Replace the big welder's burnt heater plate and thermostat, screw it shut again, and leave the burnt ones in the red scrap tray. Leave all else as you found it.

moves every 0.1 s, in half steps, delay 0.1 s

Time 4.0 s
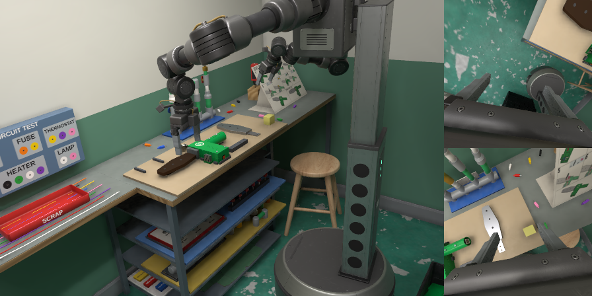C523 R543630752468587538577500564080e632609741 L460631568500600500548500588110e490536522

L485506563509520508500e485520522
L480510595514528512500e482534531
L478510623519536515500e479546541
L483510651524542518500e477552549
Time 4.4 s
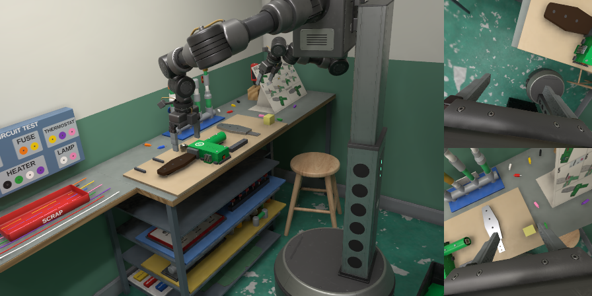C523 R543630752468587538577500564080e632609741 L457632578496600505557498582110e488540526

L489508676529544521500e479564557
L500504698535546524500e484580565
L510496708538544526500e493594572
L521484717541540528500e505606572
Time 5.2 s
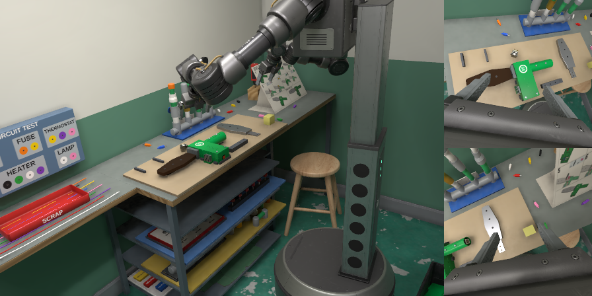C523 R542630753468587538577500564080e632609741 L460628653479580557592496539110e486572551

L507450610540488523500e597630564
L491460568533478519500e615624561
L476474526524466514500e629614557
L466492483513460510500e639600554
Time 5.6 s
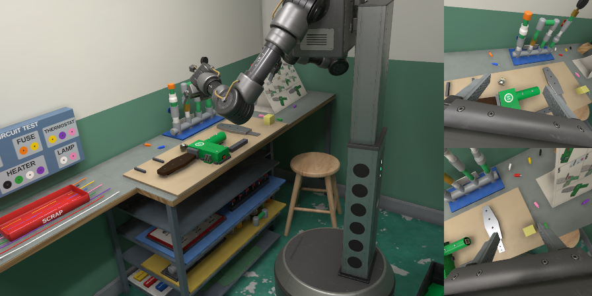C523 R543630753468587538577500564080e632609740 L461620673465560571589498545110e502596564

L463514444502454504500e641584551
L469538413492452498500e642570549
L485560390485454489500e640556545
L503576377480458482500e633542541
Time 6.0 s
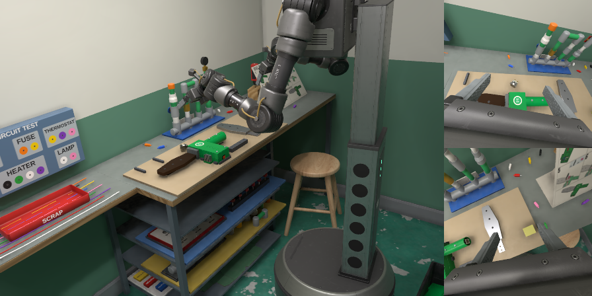C523 R543630752468587538577500564080e632609740 L455623662446560559573499568110e527612574

L519584373481462477500e623530535
L533582381479468476500e607518531
L541576392482474476500e592510525
L543564412485480478500e574504519
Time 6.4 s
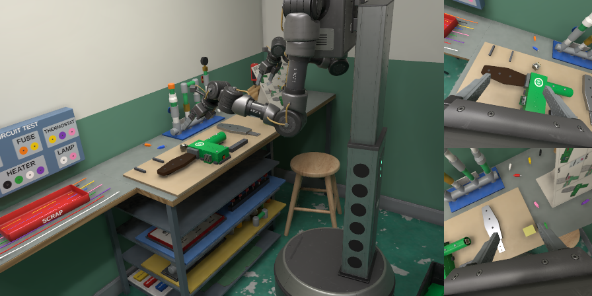C523 R543630752468587538577500564080e632609741 L459639640444574538556499583110e550618581

L537550431488484481500e552502509
L528532456491490488500e535502504
L514516476
hold
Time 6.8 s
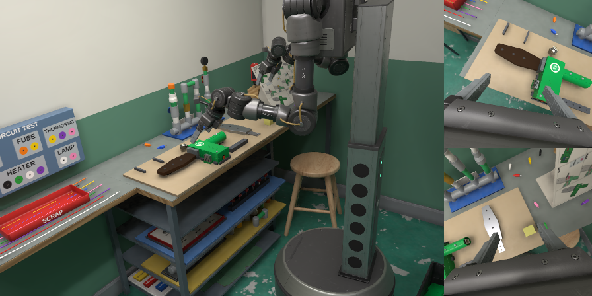C523 R543630752468587538577500564080e632609740 L465647628449582528548500588110e562619584

hold
hold
hold
hold
B500500497
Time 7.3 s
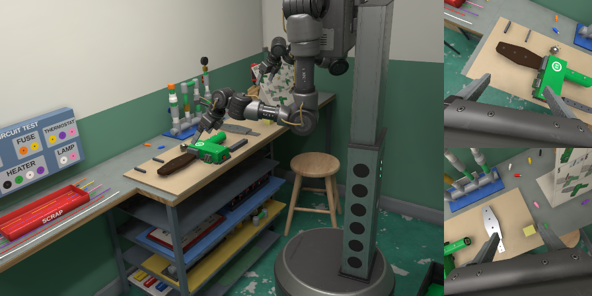C523 R543630753468587538577500564080e632609741 L466648628449582528548500588110e563619584

B500500490
B500500480
R502500501 B500500469
L501498503 B500500458
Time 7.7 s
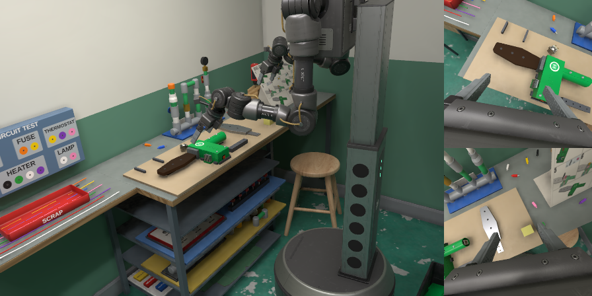C523 R545630754469587539579500562080e635609740 L465648631450582529550500587110e561619585

B500500448
R502500501 L501498503 B500500441
R502500501 B500500434
B500500427
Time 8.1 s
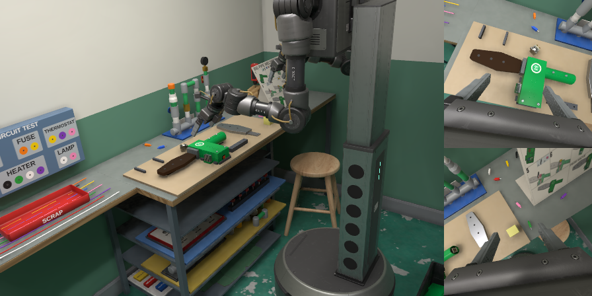C523 R563630761475587543586500551080e649609735 L466647651455582535561500579110e555619592

R502500501500502500500 L502500501 B500500422
B500500417
R502500500 L502500502 B500500416
B500500415
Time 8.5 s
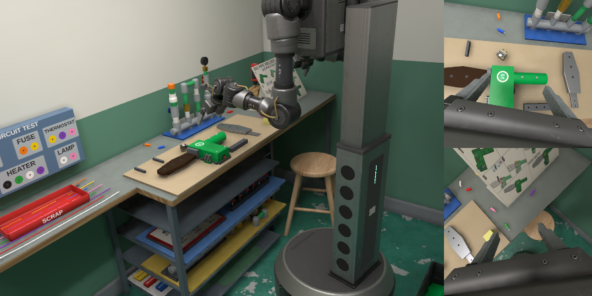C523 R592630768485587548595500530080e671609724 L474648681463582545577500563110e547619604

B500500413
B500500416
B500500418
B500500422
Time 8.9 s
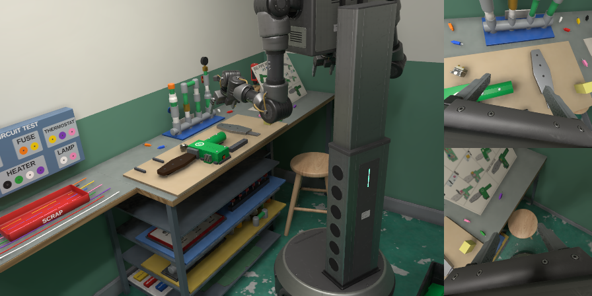C523 R625630768497587550600500506080e690609706 L489648712475582552590500543110e541619619

B500500428
L500500498 B500500436
B500500443
L497500499 B500500451
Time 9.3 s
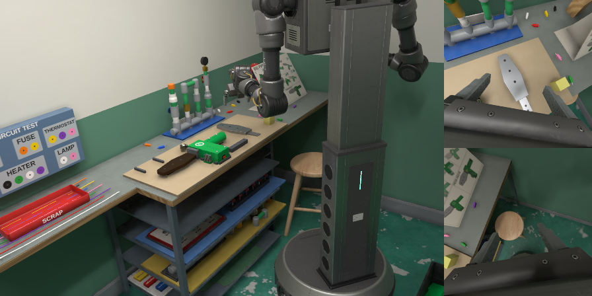C523 R652630761507587549599500485080e704609687 L508647735486582556597500524110e540619633

R498500501 B500500460
R498500501 L497500499 B500500471
B500500480
hold
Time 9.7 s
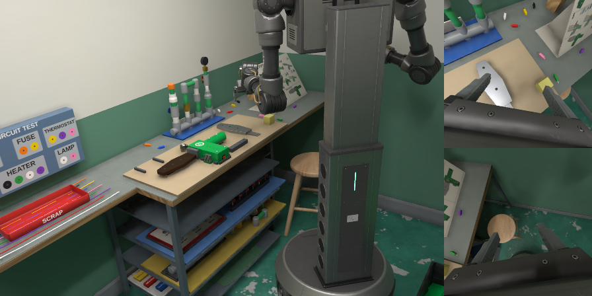C523 R666630756513587548597500474080e709609675 L520647745493582557599500513110e540619641

R496498502500498500500 L497500499 B508500498
B523500501
R497502504 B539500500
L499506512 B549500500
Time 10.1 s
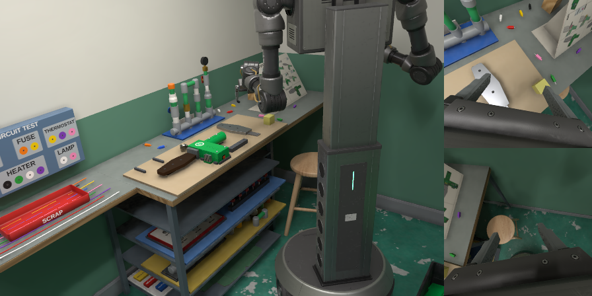C523 R668629756513586549596501473080e709609677 L522647749494581558599500510110e541619646

B553500500
B550500500
B539500500
B522500500
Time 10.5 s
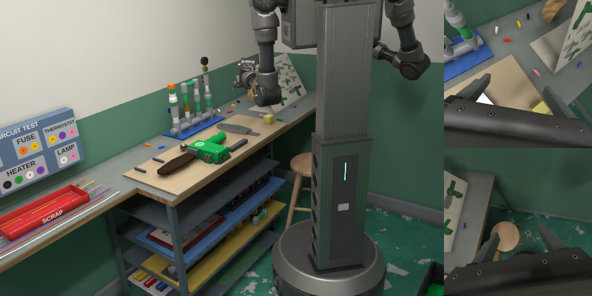C523 R666630779513587548596500473080e707609697 L520648772494582557599500510110e539619666

B507500502
B499500507
B498500514
B499500522
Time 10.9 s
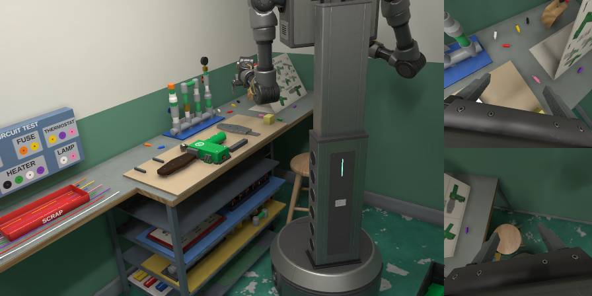C523 R665630784513587548596500473080e706609703 L518647776494582557599500511110e538619671

B501500530
R496502506 L497504503 B501500537
B500500544
L499498496500498500500 B500500550
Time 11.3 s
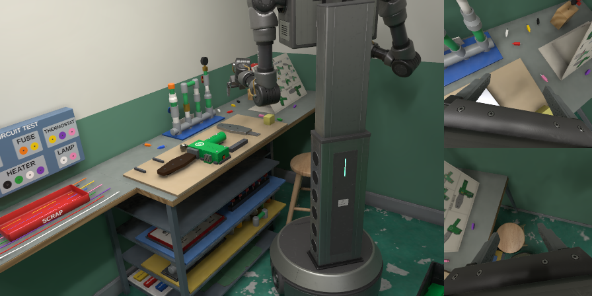C523 R655630789509587549598500481080e703609711 L510648769489582556598500519110e537619666

B500500556
B500500562
L498502501 B500500567
R498500502 B500500572
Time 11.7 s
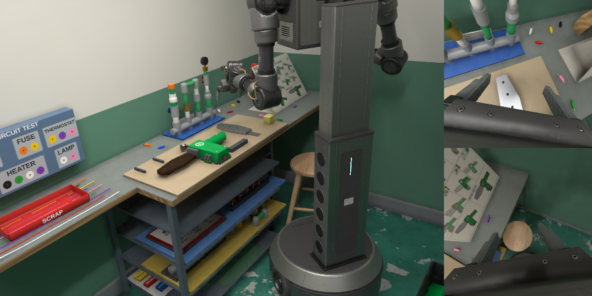C523 R635630794501587550600500496080e694609726 L494647752480582554594500534110e537619655

B500500577
B500500579
B500500584
R498500500 L498500498 B500500585
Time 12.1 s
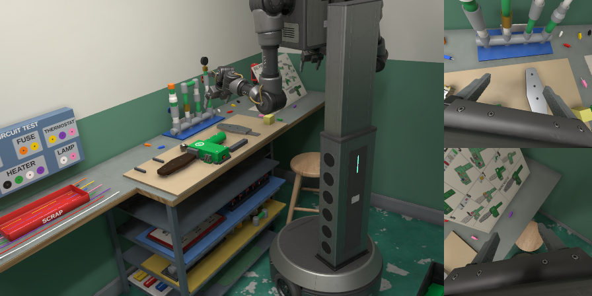C523 R606630798491587549598500518080e678609744 L478647727469582548584500554110e541619641

B500500587
B500500589
B500500591
B500500591
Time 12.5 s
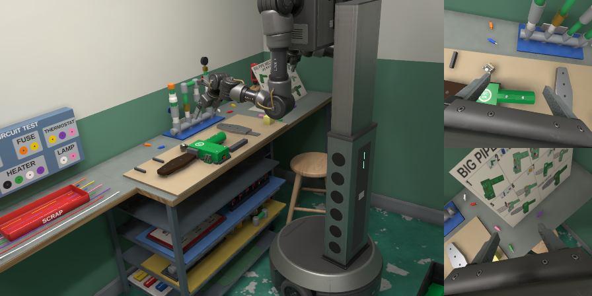C523 R572630795479587545591500541080e656609759 L466648694458582539569500573110e548619626

B500500590
B500500588
B500500587
B500500584
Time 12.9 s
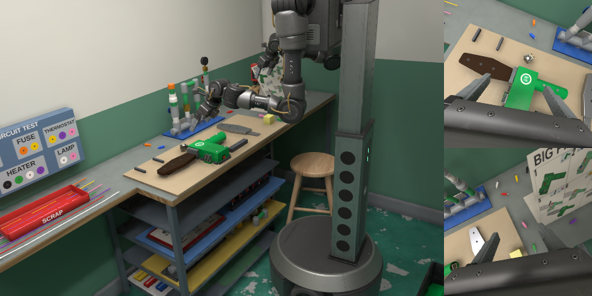C523 R540630782468587539578500563080e630609769 L462648658450582528548500588110e559619613

B500500580
B500500576
B500500572
B500500567
